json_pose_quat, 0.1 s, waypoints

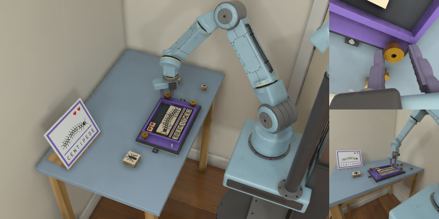R 531 -106 51, -1 0 -100, 80 60 0, 33. Base. Camera 34 1140 1331, 27 -64 -72, -92 -39 0
{"arm": {"position": [0.531, -0.106, 0.051], "rotation": [0.003, -0.450, -0.893, 0.000], "gripper": 0.033}, "base": [0.000, 0.000, 0.000]}

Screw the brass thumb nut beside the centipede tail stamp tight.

{"arm": {"position": [0.532, -0.105, 0.051], "rotation": [0.002, -0.452, -0.892, -0.001], "gripper": 0.001}}
